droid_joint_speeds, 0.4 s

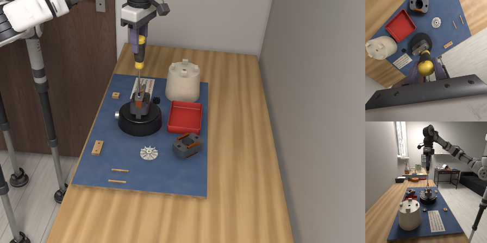R joints 60 111 -65 104 -63 107 -124, 665 -20 320, -1 0 -100, -6 -100 0, 32. Torso joints 601. Base. Camera 1122 -900 827, -26 75 -61, 92 38 8

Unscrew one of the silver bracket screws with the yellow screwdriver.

[0.10, 0.26, -0.16, -0.01, 0.18, -0.22, 1.68, 1.00, 0.000, 0.000, 0.000, 0.000]
